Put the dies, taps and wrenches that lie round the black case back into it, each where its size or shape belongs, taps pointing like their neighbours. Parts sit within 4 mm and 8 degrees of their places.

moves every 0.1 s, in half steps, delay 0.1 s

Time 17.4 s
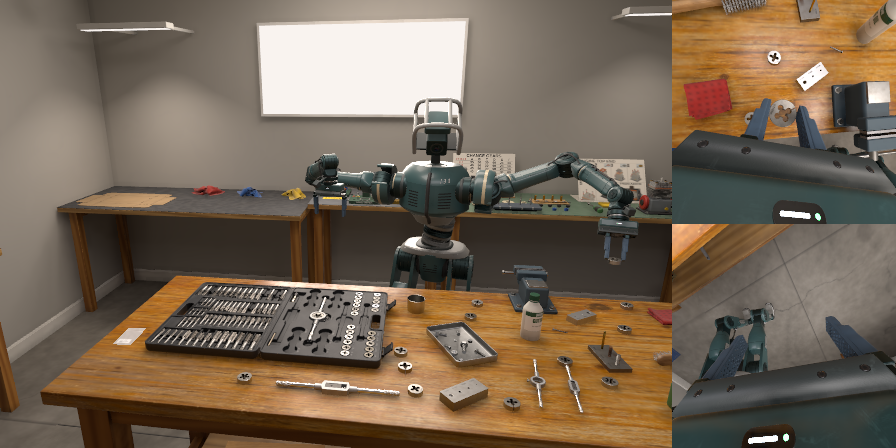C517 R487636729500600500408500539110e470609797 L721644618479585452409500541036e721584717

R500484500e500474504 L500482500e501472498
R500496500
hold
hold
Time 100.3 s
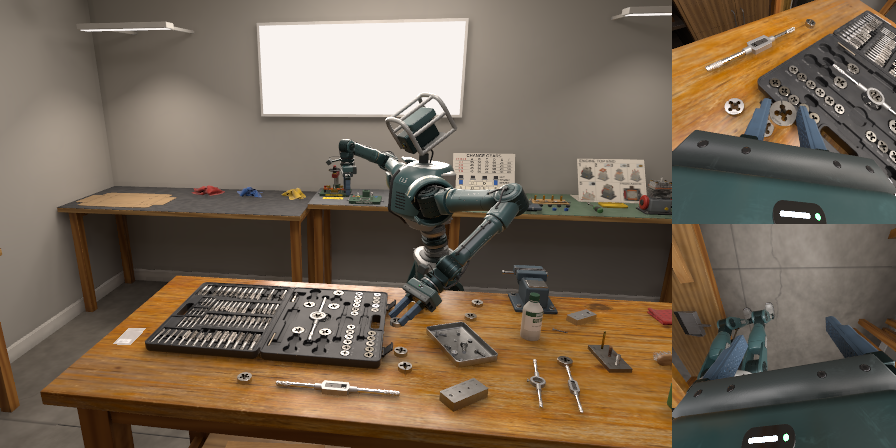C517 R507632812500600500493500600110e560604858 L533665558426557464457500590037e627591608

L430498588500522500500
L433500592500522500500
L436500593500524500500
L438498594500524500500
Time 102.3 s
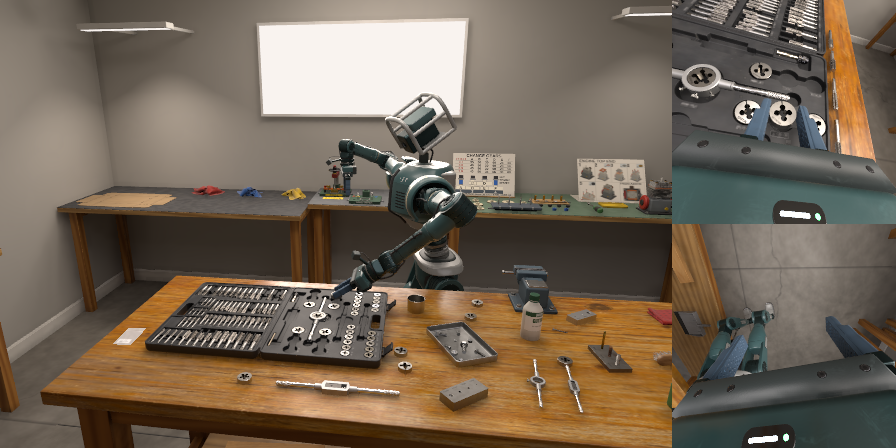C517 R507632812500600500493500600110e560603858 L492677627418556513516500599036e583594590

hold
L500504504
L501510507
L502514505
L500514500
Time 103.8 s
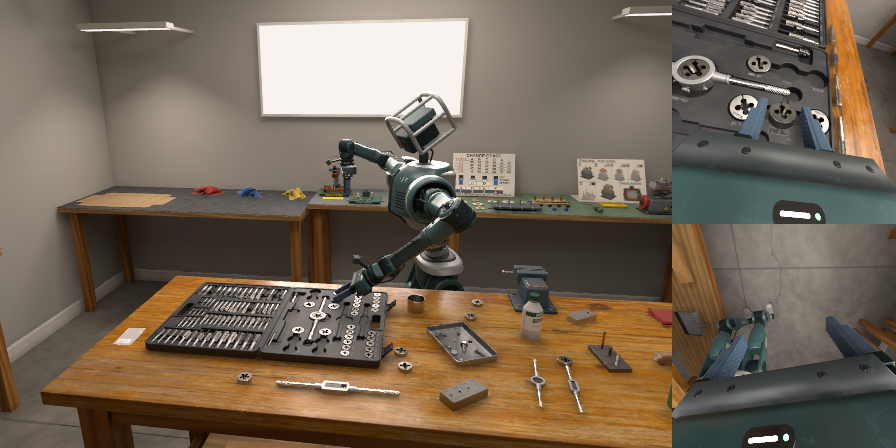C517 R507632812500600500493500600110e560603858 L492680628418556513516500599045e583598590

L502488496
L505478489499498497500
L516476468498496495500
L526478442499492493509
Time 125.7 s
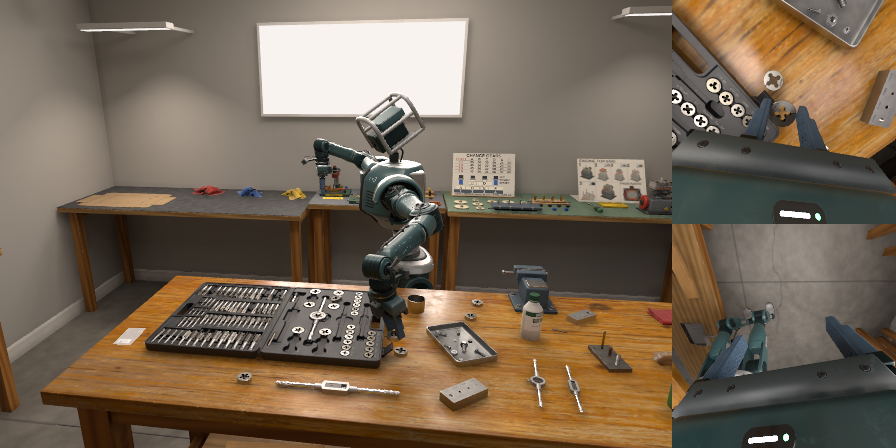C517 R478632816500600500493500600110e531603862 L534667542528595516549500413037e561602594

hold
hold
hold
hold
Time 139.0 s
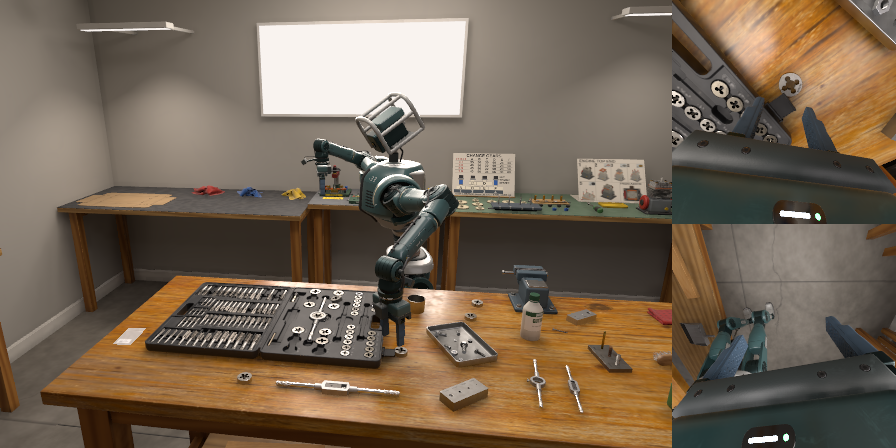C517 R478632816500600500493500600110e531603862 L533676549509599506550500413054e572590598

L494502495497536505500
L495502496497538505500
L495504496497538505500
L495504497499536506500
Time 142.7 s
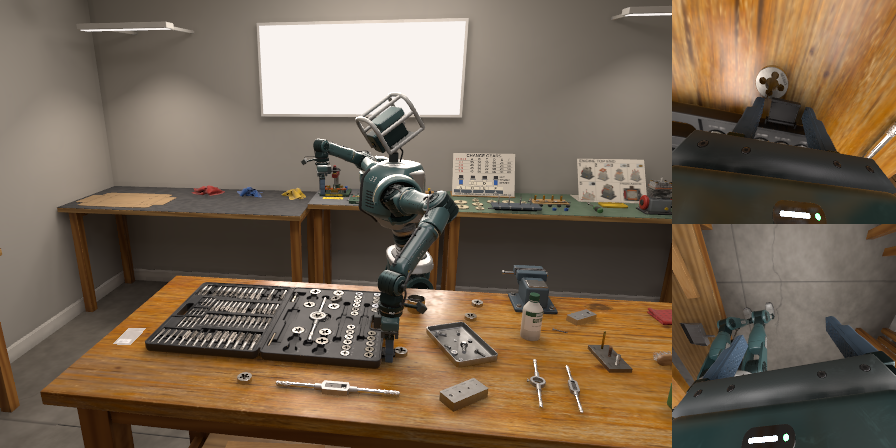C517 R478632816500600500493500600110e531603862 L531688547500600500484500401046e572594597

hold
hold
L500500500498500490500
L500498500496500480496
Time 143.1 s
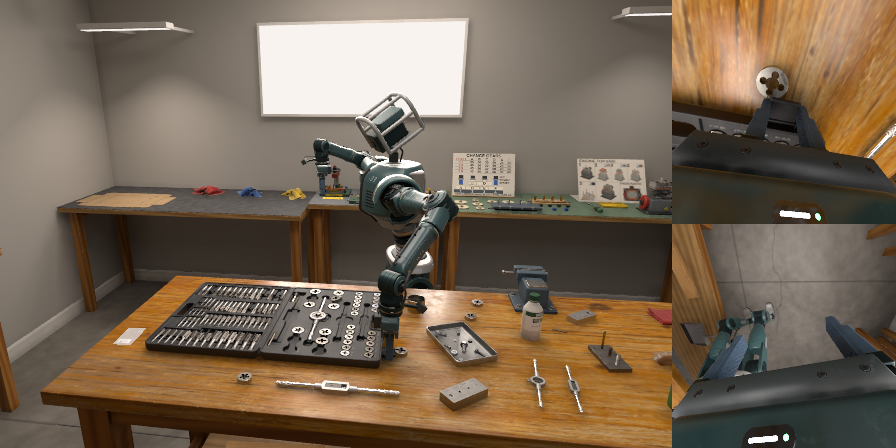C517 R478632816500600500493500600110e531603862 L531688547500600500484500401036e572594597

L502496501495500473500
L500496500495500469500
L500496500496500467500
L500496500495500469500
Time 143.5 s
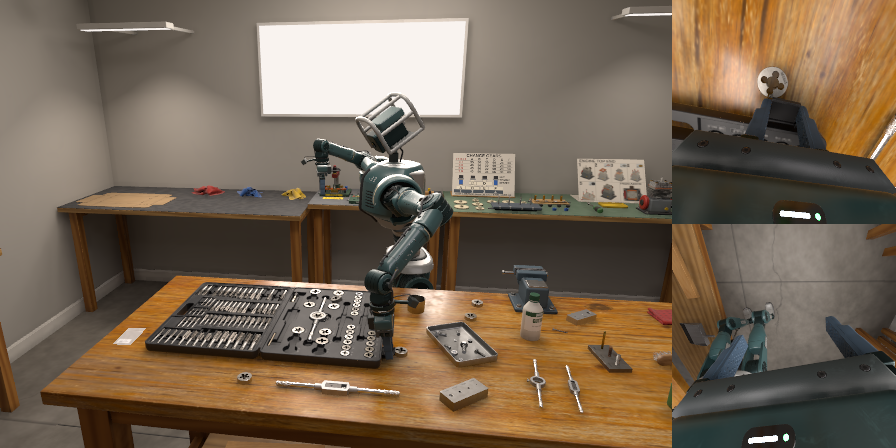C517 R478632816500600500493500600110e531603862 L531687547520598497484500401036e566596596

L500496500495500469500
L499496502495500469500
L499496502497500474500
L499498502498500481500
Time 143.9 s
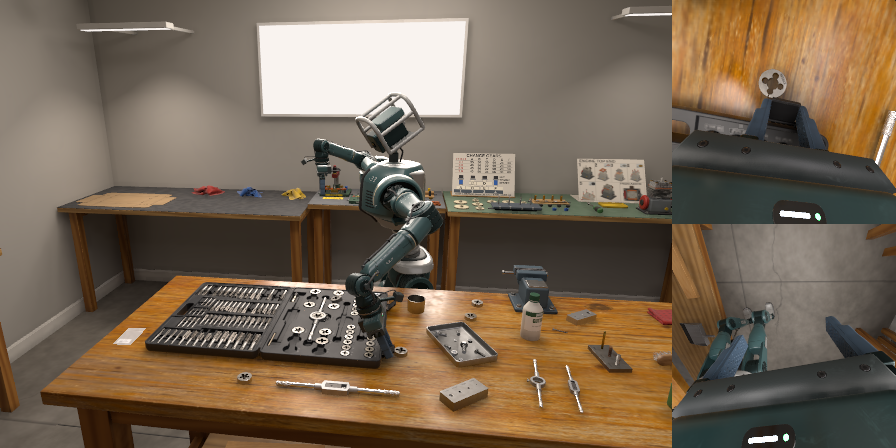C517 R478632816500600500493500600110e531603862 L531685547543590493484500401036e559602594

L499500502498500490500
L499500502500500496500
hold
hold
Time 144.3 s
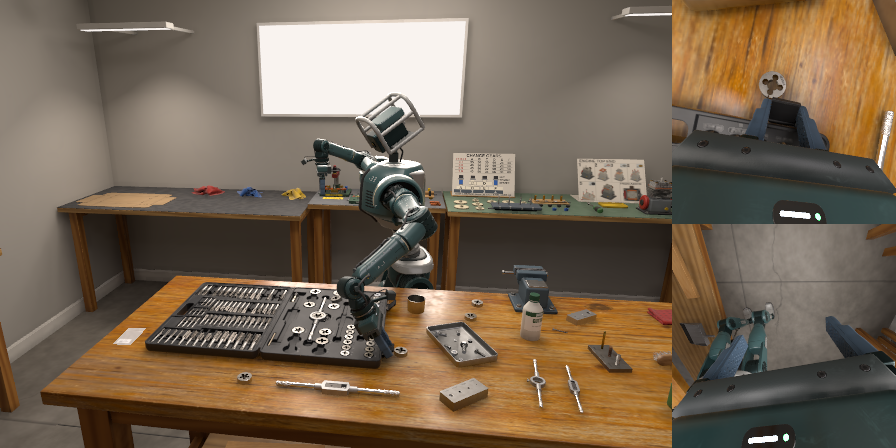C517 R478632816500600500493500600110e531603862 L531685547552585492484500401036e556605593

L499500502500500491500
L499498502497500483500
L499498502497500483500
L499498502498500486500
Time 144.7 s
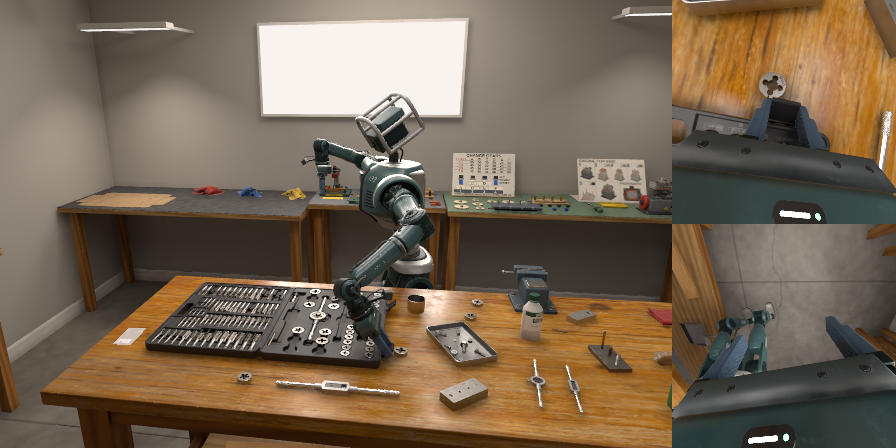C517 R478632816500600500493500600110e531603862 L531685547557581491484500401036e554607593

hold
L499500502500500496500
hold
L499502502500500500518
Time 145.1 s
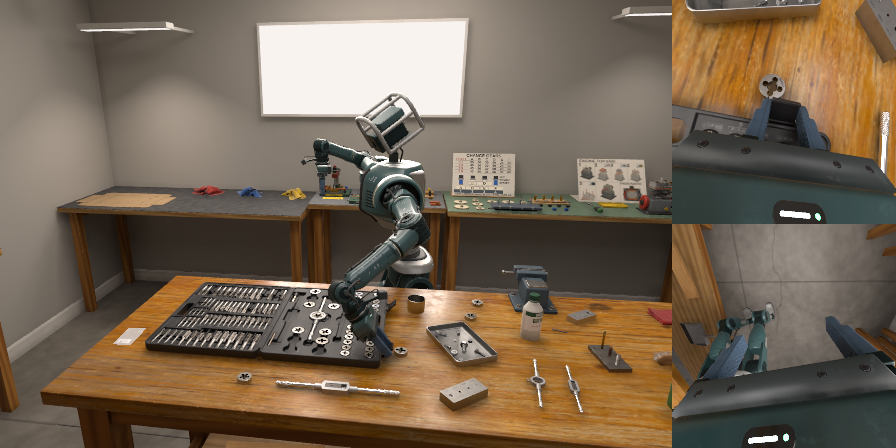C517 R478632816500600500493500600110e531603862 L531684547563577490484500401036e551610593

hold
L500500500
hold
hold
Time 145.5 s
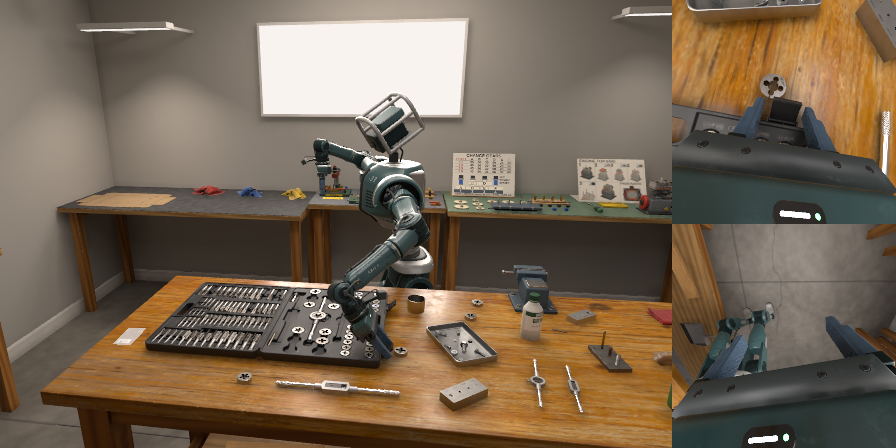C517 R478632816500600500493500600110e531603862 L531685547563577490484500401054e551610593

L503496499501498503500
L507494499501494507500
L512490499501490512500
L516486499502486514500
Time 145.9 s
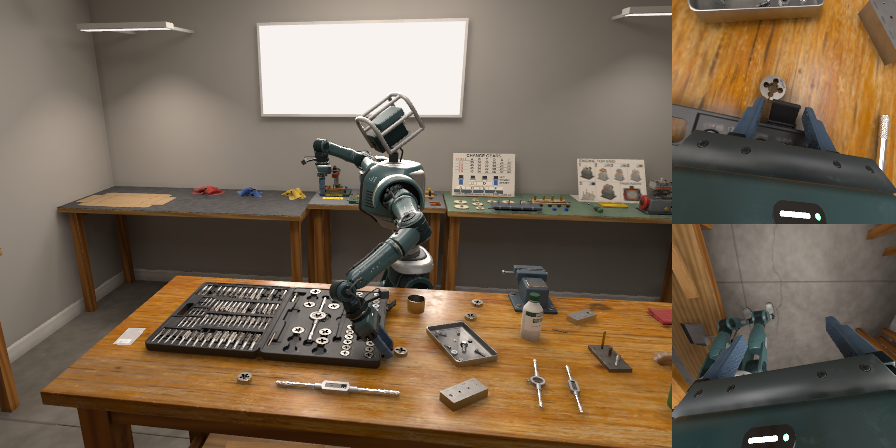C517 R478632816500600500493500600110e531603862 L532684547561579492487500401054e552609593

L521484499502482519500
L525484503502480523500
L525486508500480522500
L523488511499482520500
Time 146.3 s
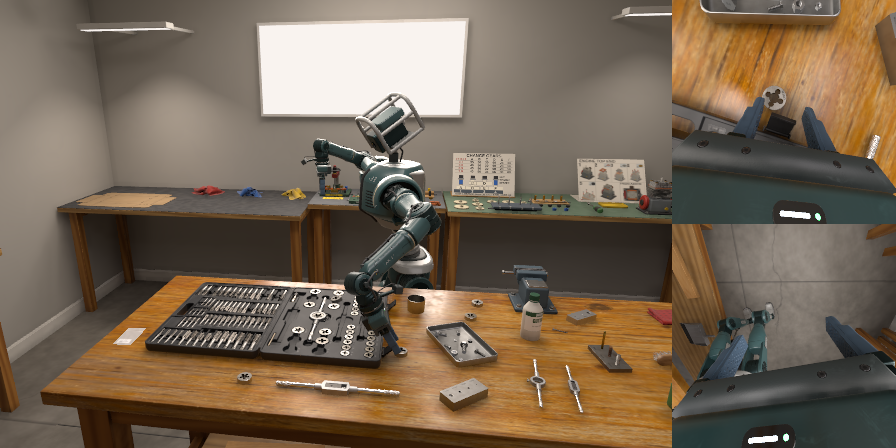C517 R478632816500600500493500600110e531603862 L537680548549587500501500400054e559602594

L518494513500484518500
L514498512498486517500
L510500512498488513500
L508500511500490509500
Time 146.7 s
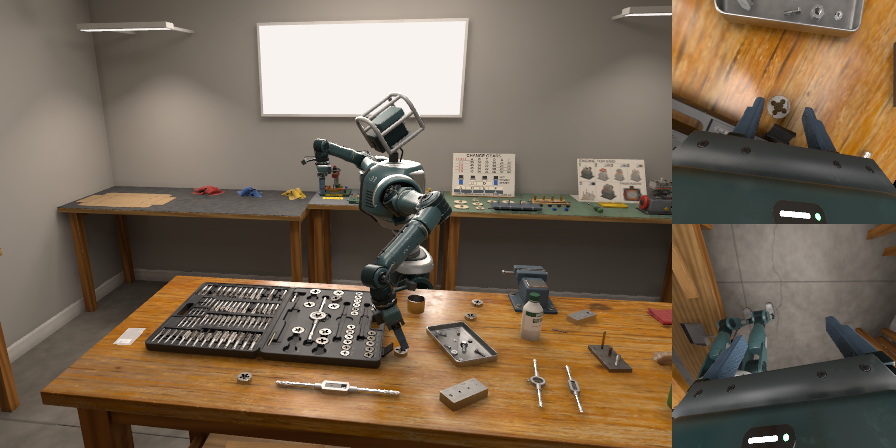C517 R478632816500600500493500600110e531603862 L540679550537593504512500401054e566594596

L505500507501494507500
L503500504500498504500
L502500501
L502500501
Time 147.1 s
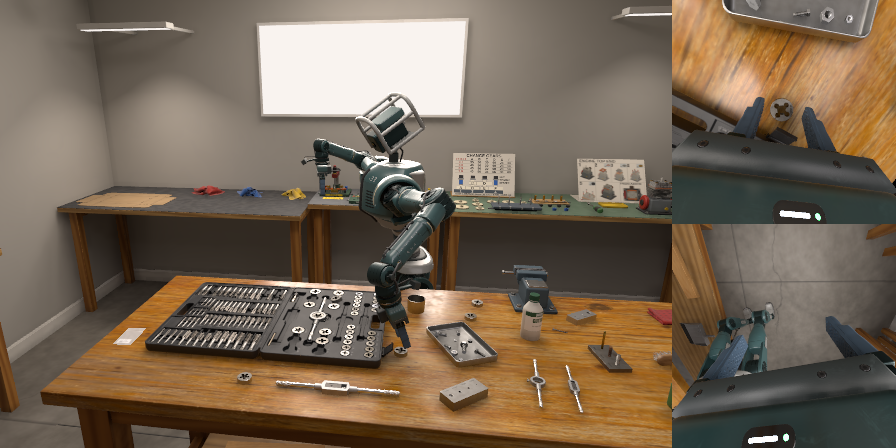C517 R478632816500600500493500600110e531603862 L541679552532595505516500401054e569592597

hold
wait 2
L501506498
L499512497
L498516499
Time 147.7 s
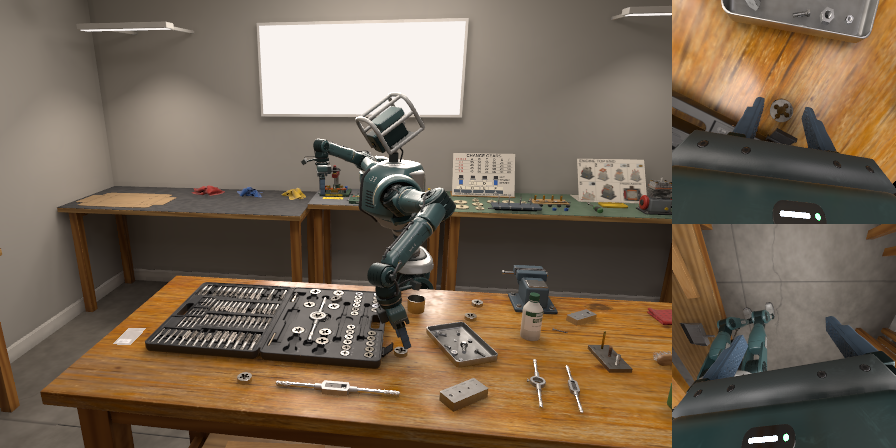C517 R478632816500600500493500600110e531603862 L541680552532594506516500401054e569592597

L498518499
L498518499
L500518500
L500518500
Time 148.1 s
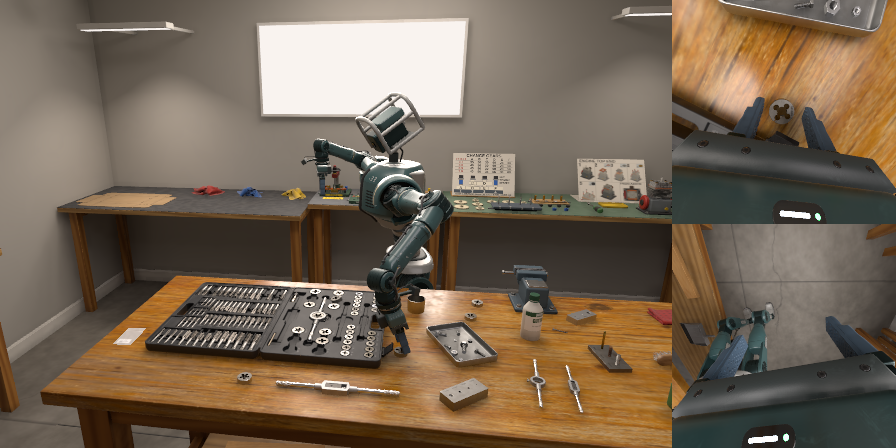C517 R478632816500600500493500600110e531603862 L541684552532594506516500401054e568594596

L500518500
hold
L500504500
L500500500
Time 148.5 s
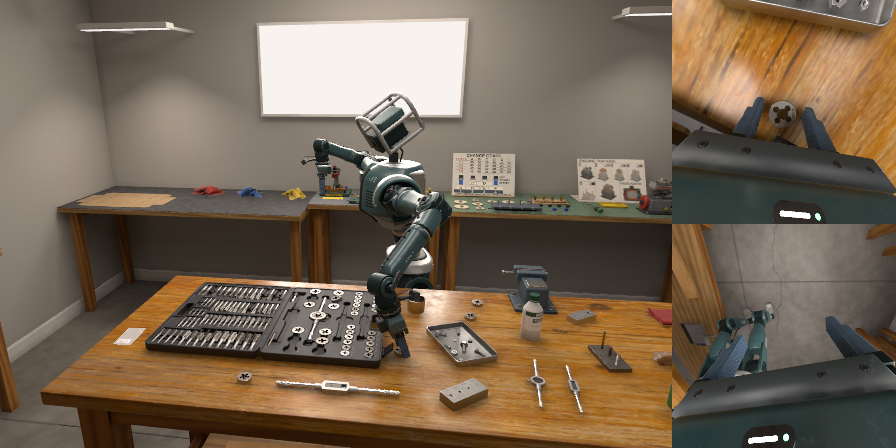C517 R478632816500600500493500600110e531603862 L541687552532594506516500401054e567595596

L500500500499500502475
hold
hold
hold
hold
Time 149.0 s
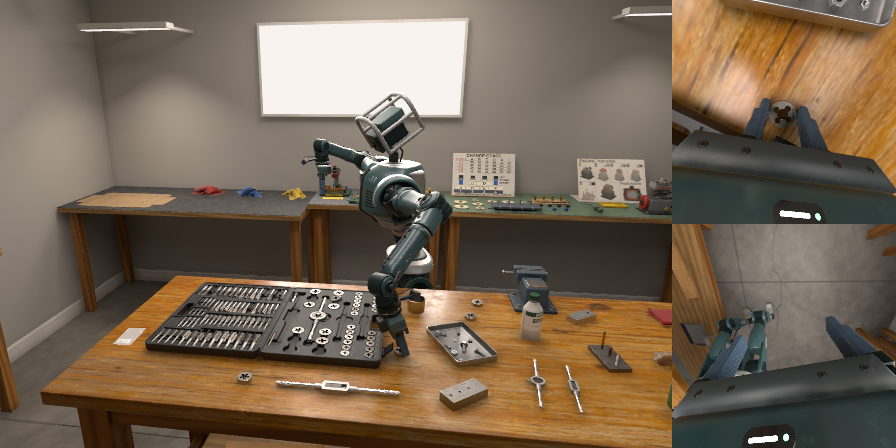C517 R478632816500600500493500600110e531603862 L541687552532595505516500401037e567595596

hold
hold
L500500500500500500490
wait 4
L500486500
L499470502
L494450508
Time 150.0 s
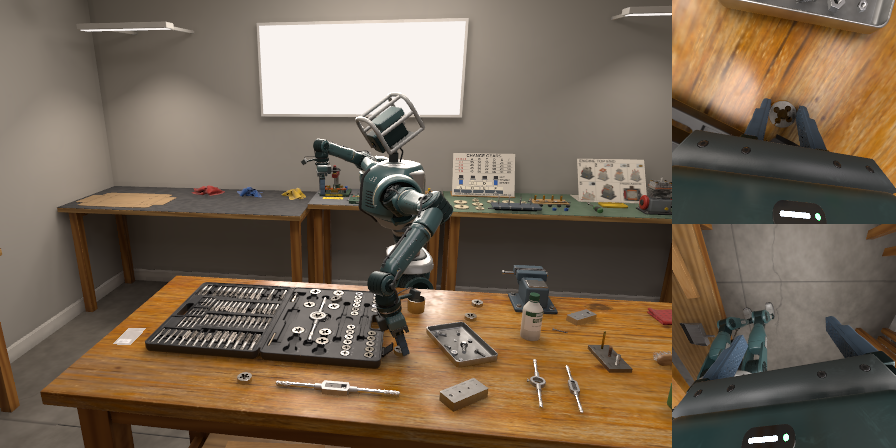C517 R478632816500600500493500600110e531603862 L541685552532595505516500401037e567594596

L486438515501506498500
L473444531501520498500
L462462546500532500500
L457478552500536500500
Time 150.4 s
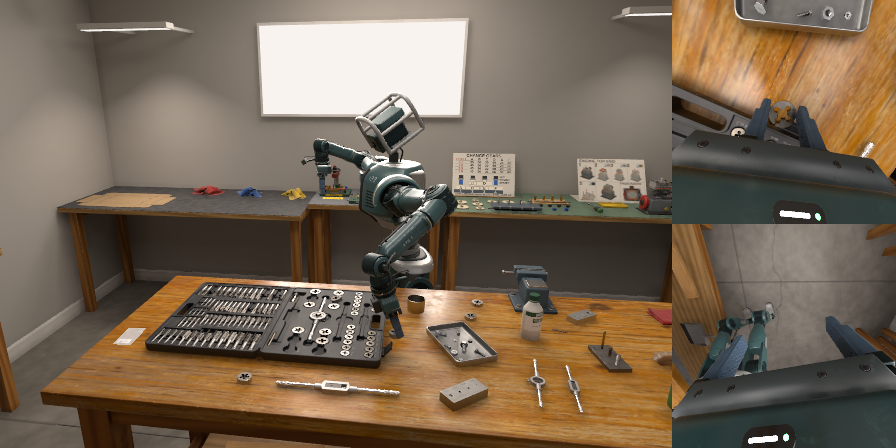C517 R478632816500600500493500600110e531603862 L537673557532595502506500400037e571589598

L453488555502538501500
L453496555502538501500
L453498555500538500500e499508497
L453500555500538500500
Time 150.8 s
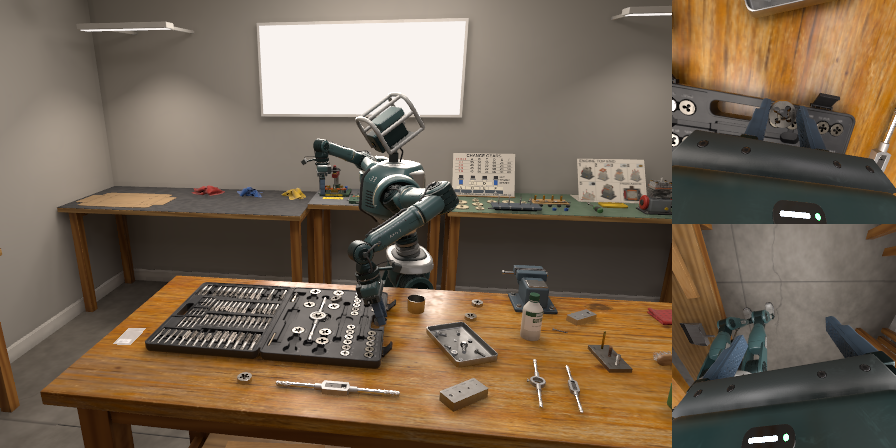C517 R478632816500600500493500600110e531603862 L525671570531595491474500404037e572588599

L453500555500538500500
L453500555500538500500
L453500555502538501500
L453500555502538501500
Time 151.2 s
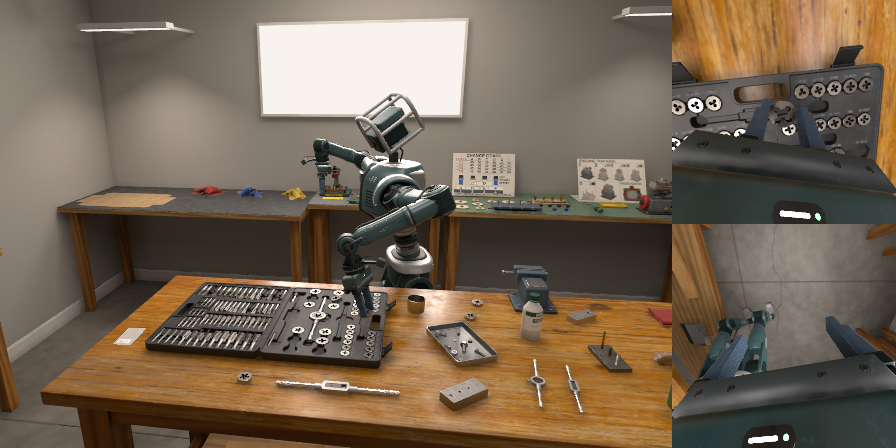C517 R478632816500600500493500600110e531603862 L516671580528595484450500413037e570589598

L451500554500538500500
L453500555500538500500
L454500553500538500500
L454500553500538500500
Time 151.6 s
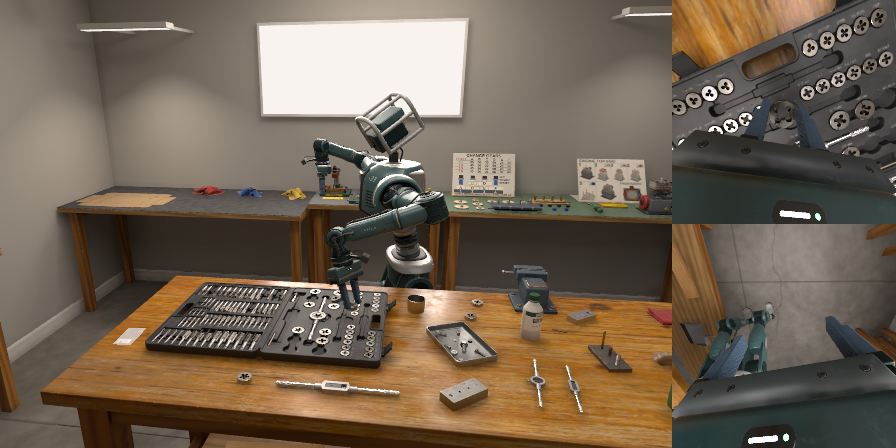C517 R478632816500600500493500600110e531603862 L506671592522595477427500431037e565594596

L453500555500538500500
L453500555500538500500
L453500555500538500500
L453500555502540501500
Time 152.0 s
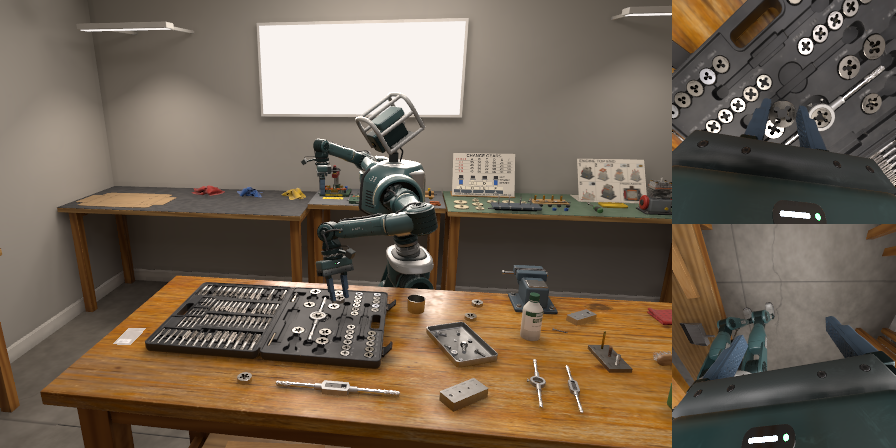C517 R478632816500600500493500600110e531603862 L495671604514595471411500455037e557602594

L451500554502540501500
L453502555500538500500
L454502553500536500500
L456502549500534500500
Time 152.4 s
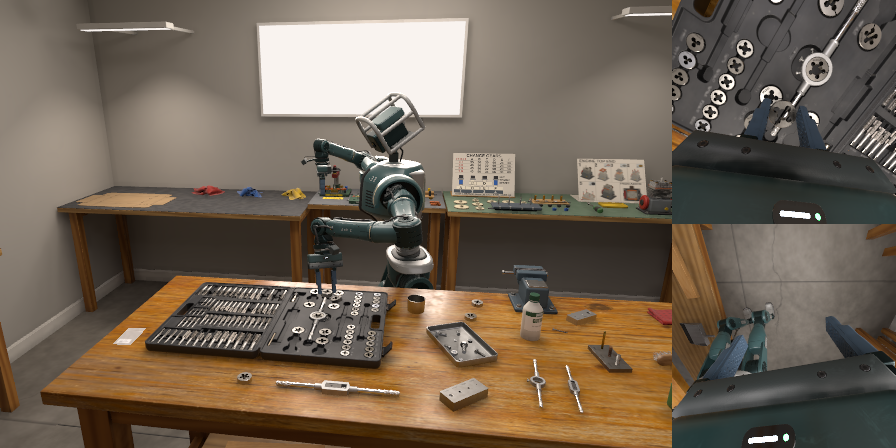C517 R478632816500600500493500600110e531603862 L483671617504595469401500486037e544614594

L460504545500532500500
L467508540500528500500
L472512533500524500500
L479516525500520500500
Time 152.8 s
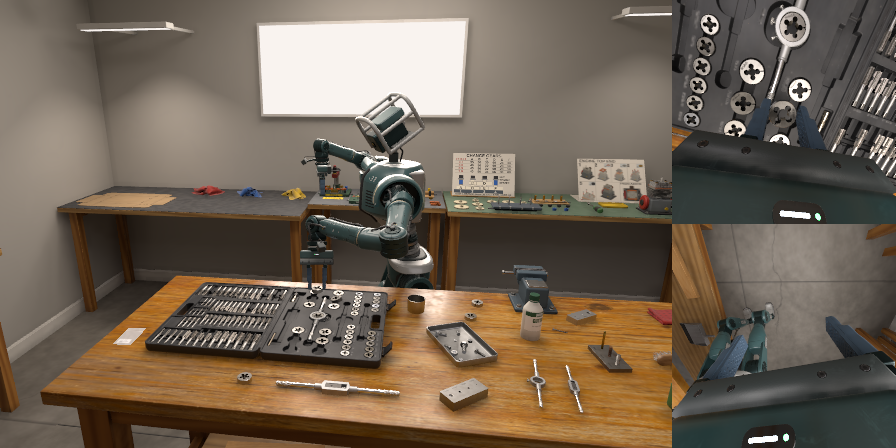C517 R478632816500600500493500600110e531603862 L477672625498595468400500505037e537620596

L484520519500516500500
L490522511
L496518503502504501500
L500510500
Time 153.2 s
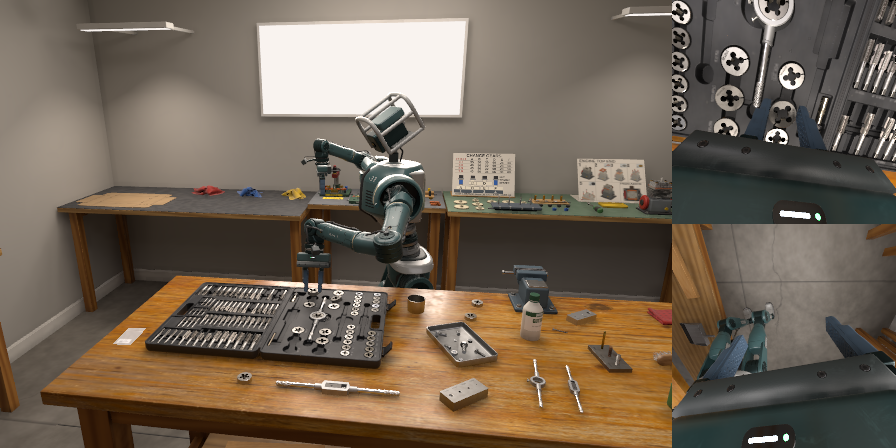C517 R478632816500600500493500600110e531603862 L473677628496595469401500515037e533624597

hold
hold
L500500500
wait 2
L496506498
L495512497498500499500
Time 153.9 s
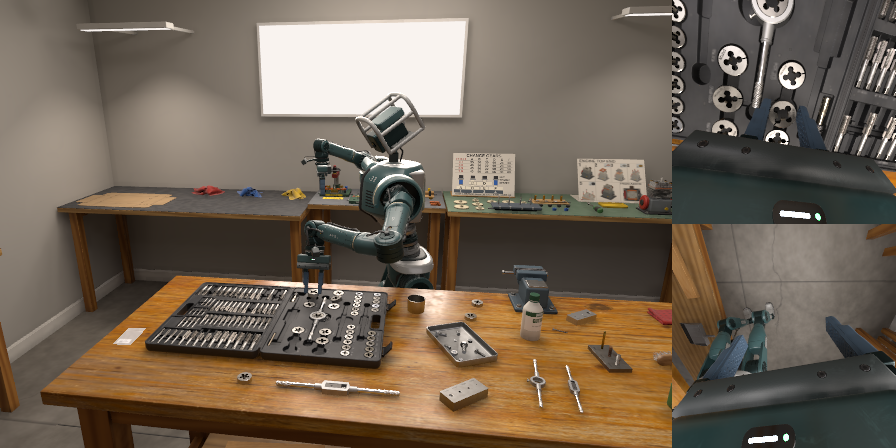C517 R478632816500600500493500600110e531603862 L473678628495595469401500516037e534625597

L496514498
L500512500
L500508500
hold
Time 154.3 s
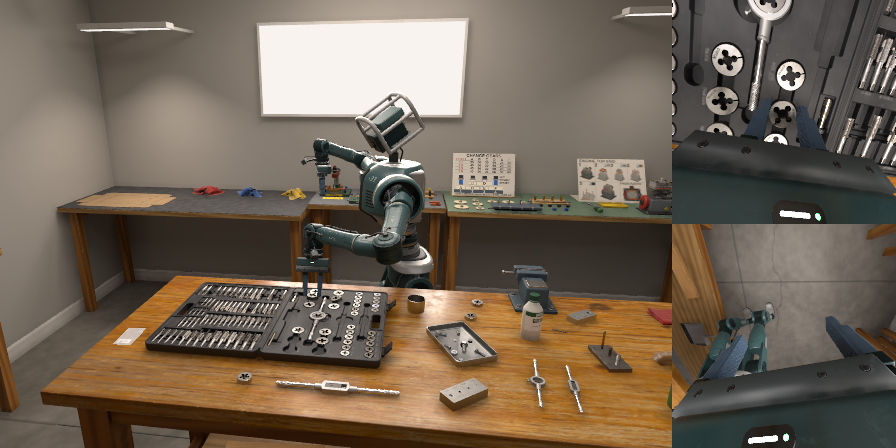C517 R478632816500600500493500600110e531603862 L473681628495595468401500516037e533626597

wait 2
L500500500
L500504500500500500510
L500504500500500500508
hold
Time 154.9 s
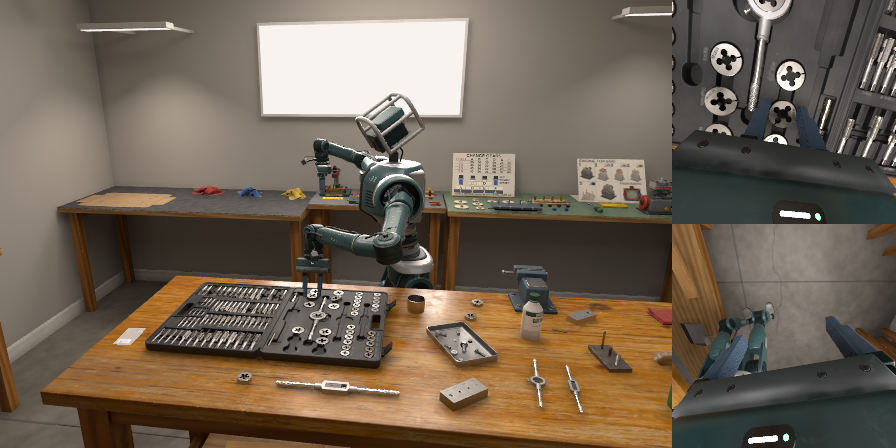C517 R478632816500600500493500600110e531603862 L473681628495595468401500516041e533626598

hold
L500498500
L500486500
L500474496
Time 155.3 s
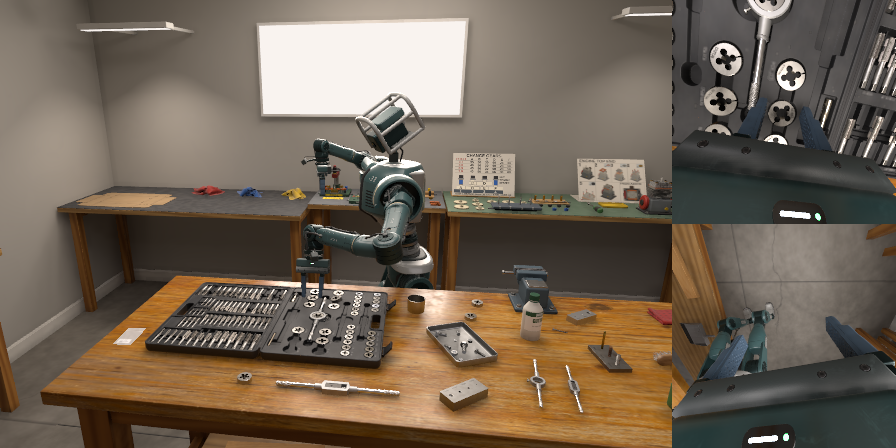C517 R478632816500600500493500600110e531603862 L473681628495595469401500516047e533626598

L503462477497500501500
L508458453495500502538
L512466426493500501500
L515480405493500501500
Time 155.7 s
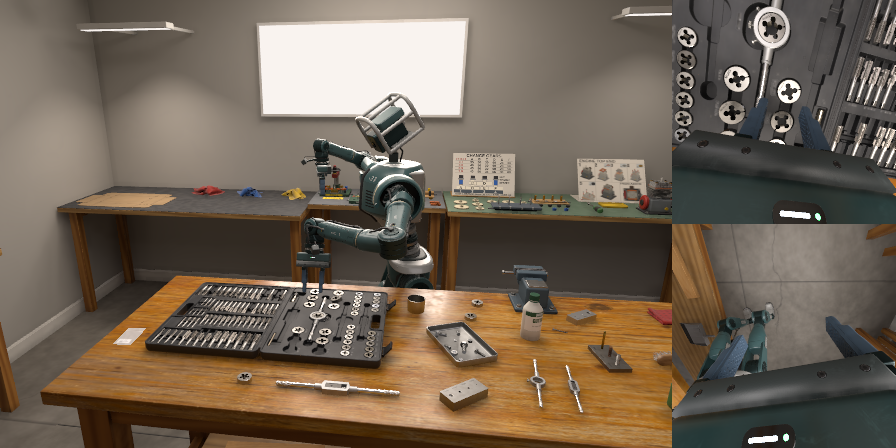C517 R478632816500600500493500600110e531603862 L474673621495594466401500516049e536621596

L515492392492500503500
L516498390490500502500
L517500388490500502500
L516500390490500502500
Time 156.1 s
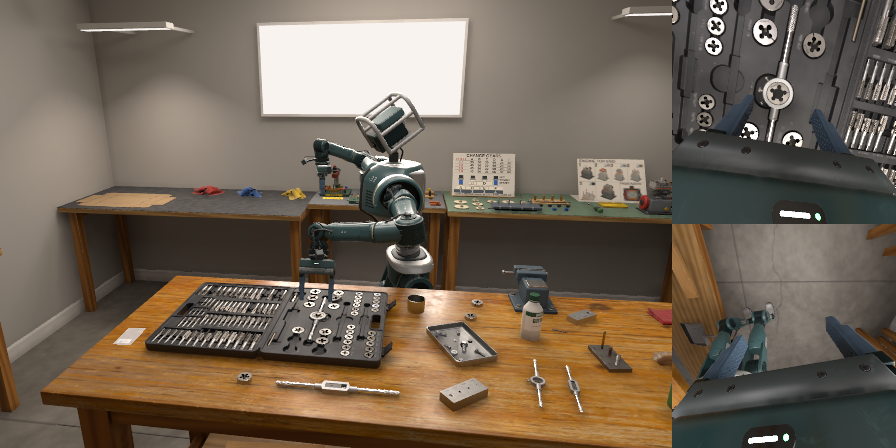C517 R478632816500600500493501600110e531603862 L477671598494591460401500516083e549610593

L516498390489500504500
L518500391490498502500
L518500391490498502500e521486502
L515500392490500502500
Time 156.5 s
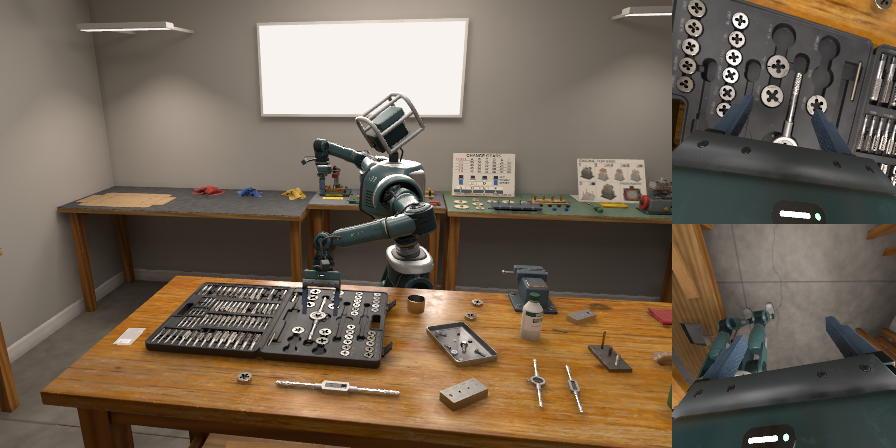C517 R478632816500600499493501600110e531603862 L481671573493588454401500515083e557602594

L515498392489500504500
L518500391490500502500
L516500390490500502500
L515500392488500501500
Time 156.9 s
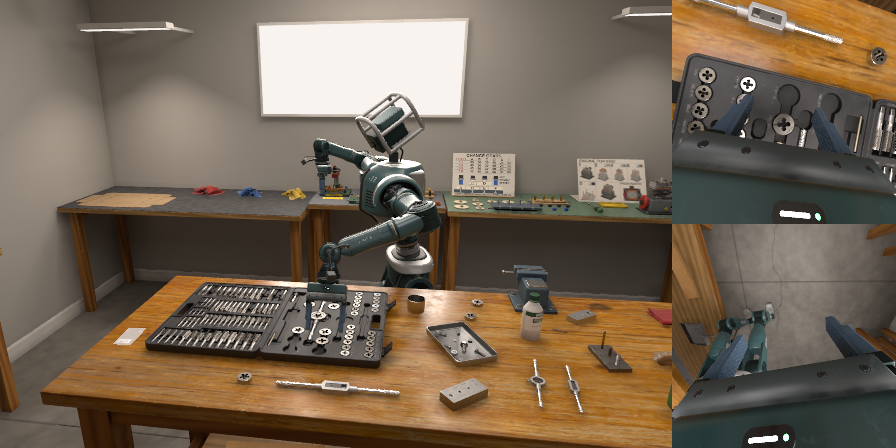C517 R478632816500600499493501600110e531603862 L485671549492585447401500515083e559600594

L515500393488500501500
L514500395490500502500
L512500403492500503500
L512502412492500503500
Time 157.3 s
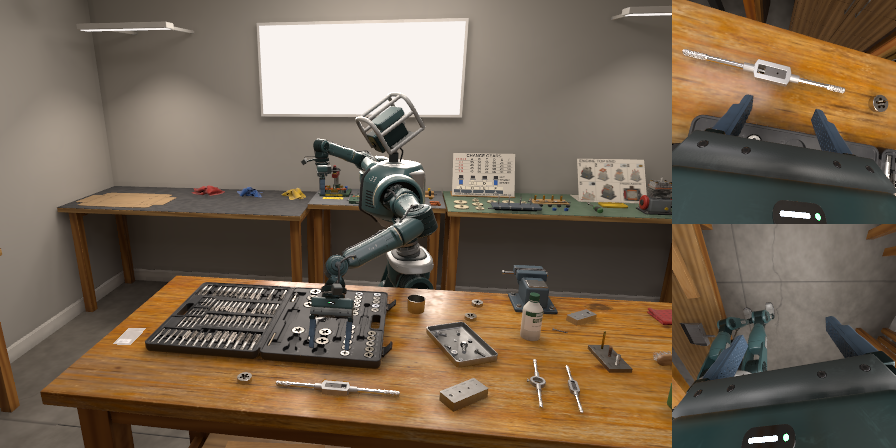C517 R478632816500600499493501600110e531603862 L489671526491581441401500515083e556603594

L510504425492500503500
L508506435493500501500
L505508449496500500500
L503512462496500500500
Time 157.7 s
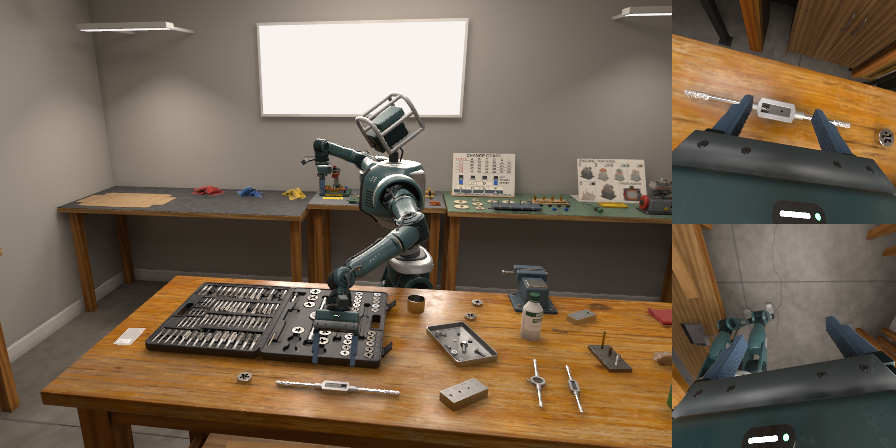C517 R478632816500600499493501600110e531603862 L491672510491578438401500515083e551609593

L503514477
L501514489
hold
hold
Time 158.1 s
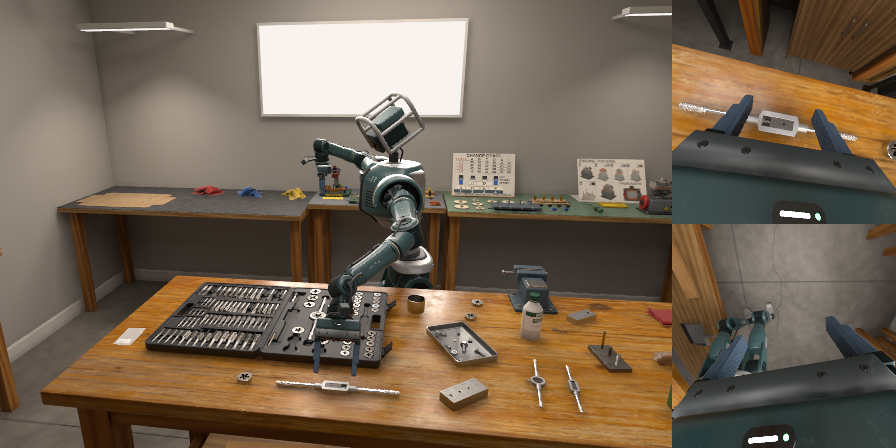C517 R478632816500600500493500600110e531603862 L492675505490577436401500516083e547613594

L500502500
L500502500
hold
hold
L501510498
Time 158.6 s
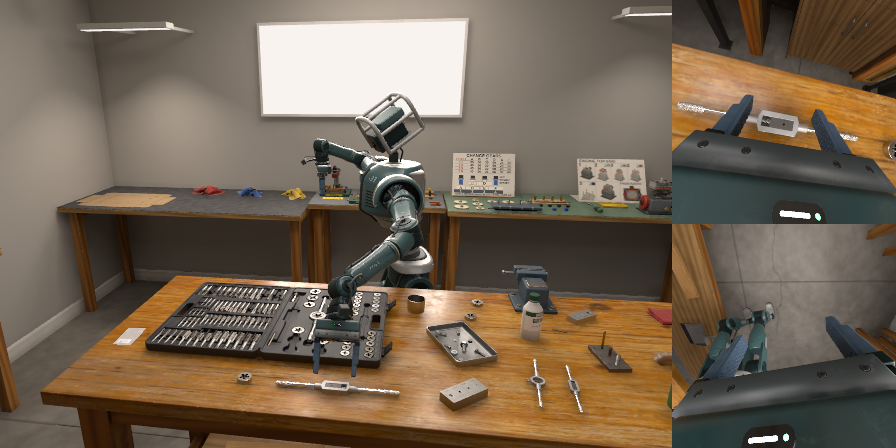C517 R478632816500600500493500600110e531603862 L492675505490576436401500515083e547614594

L500520496
L498524495
L498522495
L499520497
